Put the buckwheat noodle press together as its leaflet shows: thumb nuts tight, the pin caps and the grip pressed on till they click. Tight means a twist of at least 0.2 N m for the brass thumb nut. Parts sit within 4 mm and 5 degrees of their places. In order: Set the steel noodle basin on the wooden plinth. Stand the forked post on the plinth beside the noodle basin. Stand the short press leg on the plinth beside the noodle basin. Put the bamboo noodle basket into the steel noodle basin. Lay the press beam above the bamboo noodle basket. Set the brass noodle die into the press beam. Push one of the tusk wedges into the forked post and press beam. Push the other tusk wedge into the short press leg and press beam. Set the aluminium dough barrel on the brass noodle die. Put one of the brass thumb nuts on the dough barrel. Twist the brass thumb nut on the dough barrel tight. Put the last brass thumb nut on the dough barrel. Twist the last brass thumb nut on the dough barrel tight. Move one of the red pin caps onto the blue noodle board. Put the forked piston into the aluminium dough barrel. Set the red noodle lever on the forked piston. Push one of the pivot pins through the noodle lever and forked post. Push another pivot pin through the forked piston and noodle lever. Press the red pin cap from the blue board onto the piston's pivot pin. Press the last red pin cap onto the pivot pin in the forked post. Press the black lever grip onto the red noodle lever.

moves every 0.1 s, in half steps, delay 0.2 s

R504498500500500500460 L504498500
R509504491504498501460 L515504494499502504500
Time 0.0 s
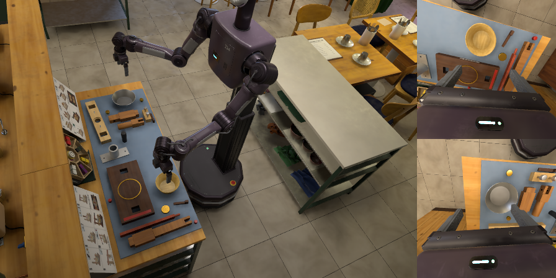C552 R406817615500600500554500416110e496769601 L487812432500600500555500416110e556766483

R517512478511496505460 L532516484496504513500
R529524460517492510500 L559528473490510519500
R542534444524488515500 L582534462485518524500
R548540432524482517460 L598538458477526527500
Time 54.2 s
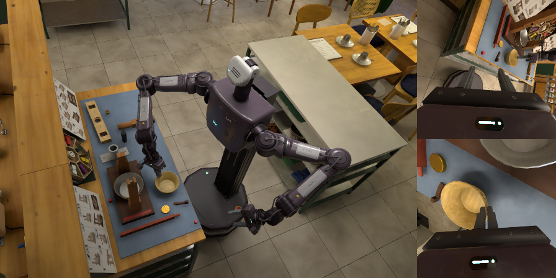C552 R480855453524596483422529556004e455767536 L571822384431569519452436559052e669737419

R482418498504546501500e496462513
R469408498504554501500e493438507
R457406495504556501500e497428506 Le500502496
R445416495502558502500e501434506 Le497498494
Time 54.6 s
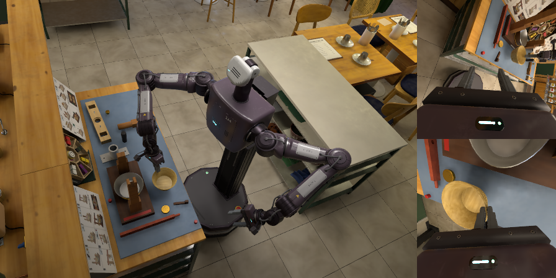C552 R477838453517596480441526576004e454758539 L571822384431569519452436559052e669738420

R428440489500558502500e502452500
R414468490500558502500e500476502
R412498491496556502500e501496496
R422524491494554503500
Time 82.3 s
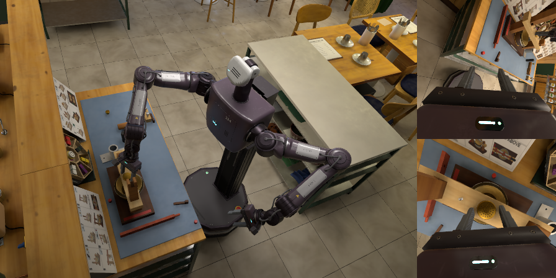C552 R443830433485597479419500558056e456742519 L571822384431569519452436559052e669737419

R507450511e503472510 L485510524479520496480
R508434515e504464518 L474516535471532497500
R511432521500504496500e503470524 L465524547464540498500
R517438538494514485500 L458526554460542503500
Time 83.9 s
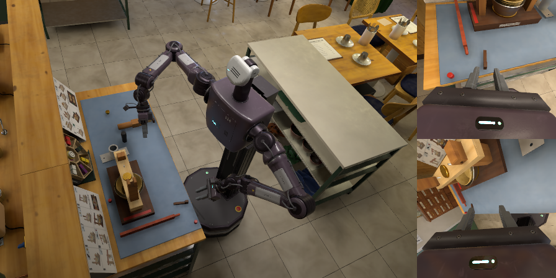C552 R459819496513579440502561580056e494757599 L531851424428569491486499599032e631772379

R516512577486528488500e606514527
R509508555491520493500e572510513
R507508537495514495500e549506506
R504502520
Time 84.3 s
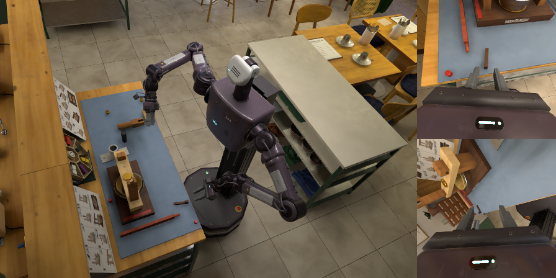C552 R463822514506571430524567570056e519761606 L530853424430571487483501598032e627774379

R503500508
R502498502500500500500
R502500500
L502500502
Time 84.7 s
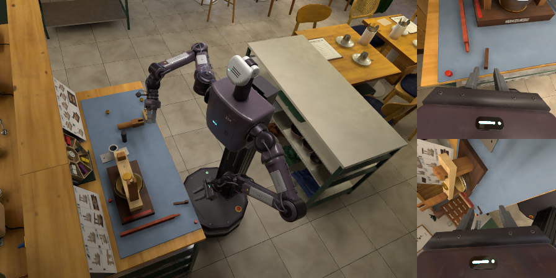C552 R463822516505570428527568568056e522761607 L530853424430571487483501598032e627774379

L494516499
L481536496
L473550495
L471554495502500500500
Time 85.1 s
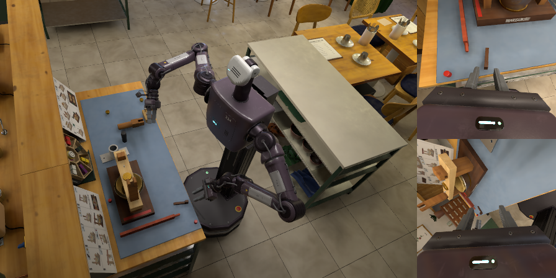C552 R463822516504570428527568568056e522761607 L527857423430571487483501599032e624777378

L475546495
L481534496
L492518499
L500506500
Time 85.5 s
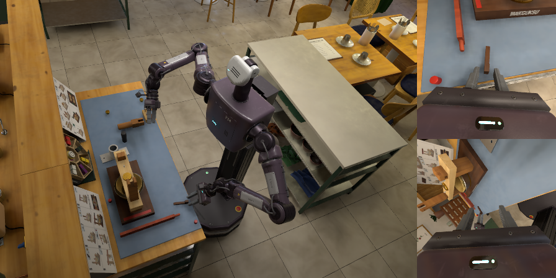C552 R463822516505570428527568568056e522761607 L521867422430571488483500598032e617783378

hold
L502498500500500500468
L502498500
hold
hold
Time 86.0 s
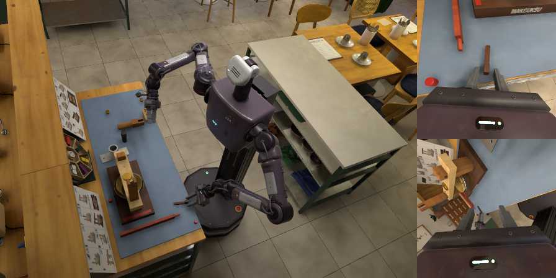C552 R463822516505570428527568568056e522761607 L521868422431571488483500598032e617783379

hold
hold
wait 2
L502478500
L502454500498500502500
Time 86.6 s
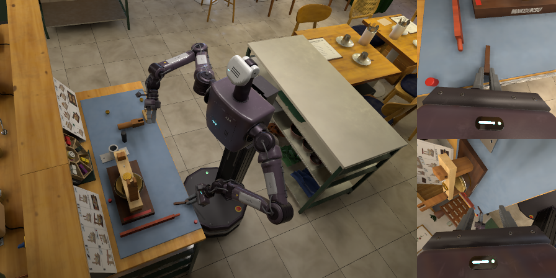C552 R463822516505570428527568568056e522761607 L521868422431571488483500598011e617783379

L494436501495504505500
L480424500489506509500e503476492
L454420500489502511500
L429420499491498511500
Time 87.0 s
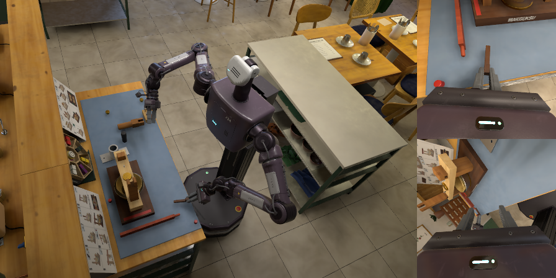C552 R463822516505570428527568568056e522761607 L520857422428569487485502599011e619779377

L417422498495492509500
L415428498499486506500
L427444499502484502500
L443456499504484498500
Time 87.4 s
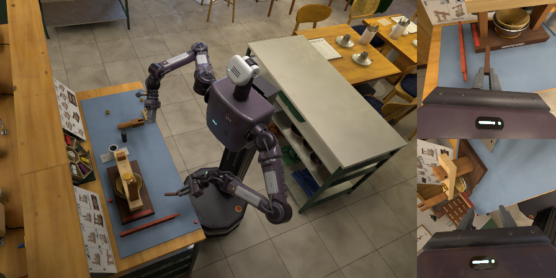C552 R463822516504570428527568568056e522761607 L504840422424563481481507598011e608780376

L449460494505482495500
L450468488509482493500
L451480482509482491500
R502498500 L461490481509484491500
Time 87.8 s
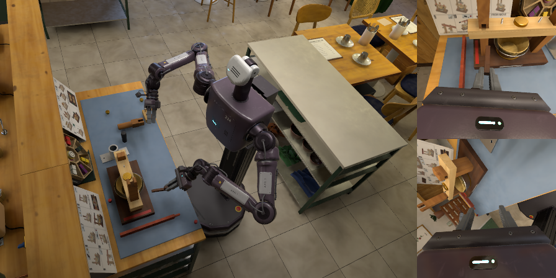C552 R463822516504570428527568568056e522761607 L489830421428565474468504595011e597795383

L474496485507488493500
L489498491503494496500
L498498496
hold
